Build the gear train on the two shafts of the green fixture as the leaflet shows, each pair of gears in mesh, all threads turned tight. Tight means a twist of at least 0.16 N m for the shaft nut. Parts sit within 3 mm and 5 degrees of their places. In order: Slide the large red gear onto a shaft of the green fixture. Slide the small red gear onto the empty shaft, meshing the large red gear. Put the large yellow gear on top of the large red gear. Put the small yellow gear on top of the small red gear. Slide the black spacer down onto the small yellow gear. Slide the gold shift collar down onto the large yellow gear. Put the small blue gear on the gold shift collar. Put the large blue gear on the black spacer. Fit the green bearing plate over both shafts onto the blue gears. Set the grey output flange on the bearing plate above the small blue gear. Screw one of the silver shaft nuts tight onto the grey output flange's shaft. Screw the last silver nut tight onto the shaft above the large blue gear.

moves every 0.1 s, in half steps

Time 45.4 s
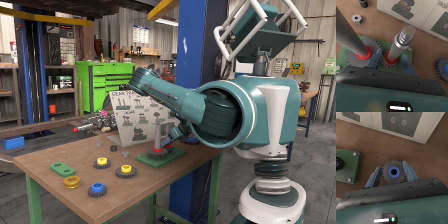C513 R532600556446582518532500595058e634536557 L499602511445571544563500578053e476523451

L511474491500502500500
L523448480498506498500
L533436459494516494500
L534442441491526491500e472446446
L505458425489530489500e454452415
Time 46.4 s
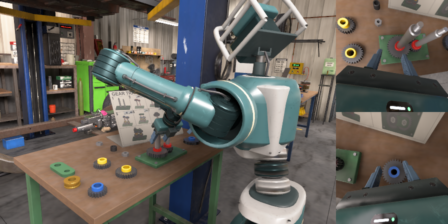C513 R532600556446582518532500595058e634536557 L487589479467580550583500555053e458511409

L413522436496504498500e480538357
L413524438498506498500e491564348
L411530438498506498500e505578349
L413532440e521570372
L433528455498502500500e524554412
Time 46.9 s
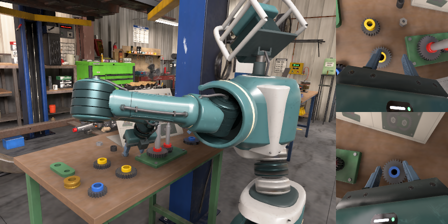C513 R532600556446582518532500595058e634536557 L464596463470582550585500552056e457527370

L454524469e518536445
L475514484e510518475
L490506495e503508492
hold
hold
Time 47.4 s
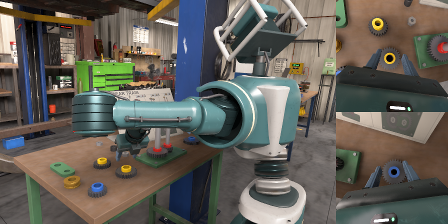C513 R532600556446582518532500595058e634537557 L459599460470582549586500552056e460532363

L500498500
hold
hold
L500516498
L500530498
L500536500
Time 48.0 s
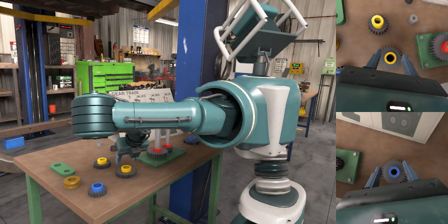C513 R532600556446582518532500595058e634537557 L459603460470582549586500552056e460533363

L500536500
L500532498
L500524498
L500514500
hold
